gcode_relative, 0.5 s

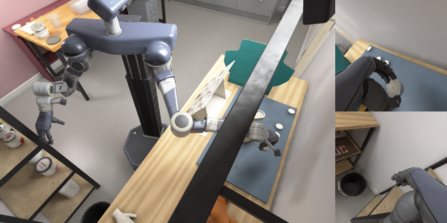R 406 -282 201, 0 0 -100, 100 0 0, 96, tips 15 -12 123, 21 106 124, 4 106 125, -13 107 122, -28 104 102. L 243 772 137, 2 7 -100, 64 -76 -4, 32, tips 14 -22 124, 24 -69 125, 6 -69 125, -10 -43 56, -22 -42 51. Base. Camera 745 439 1021, -57 -18 -80, -22 97 -6

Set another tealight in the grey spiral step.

T1 G91 G1 X-0.1 Y-0.3 Z0.0
T2 G91 G1 X-9.3 Y-70.3 Z10.5 A2.9 B-0.7 C33.9 S17.4
